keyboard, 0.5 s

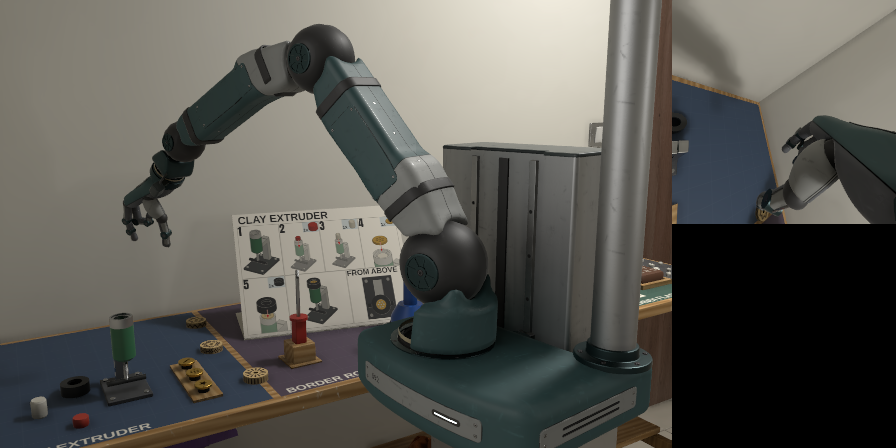R -381 259 1230, 3 97 24, -91 -8 41, 44, tips 15 6 125, 16 85 126, 6 44 74. Base. Camera 1328, 0 19 98, 100 2 0

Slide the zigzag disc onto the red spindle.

> d5 f84 w76 i12 q7 l4 thumb 0 -2 0 index 0 5 0
